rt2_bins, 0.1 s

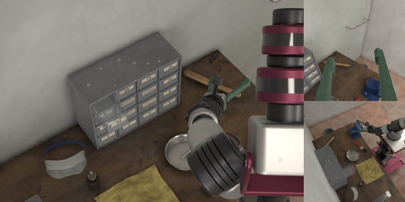R 438 -174 479, 46 -80 -40, -76 -58 28, 96. Camera -264 580 1702, 51 -33 -80, -56 -83 -1

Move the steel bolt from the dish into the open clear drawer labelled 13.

0 129 124 127 136 127 130 0
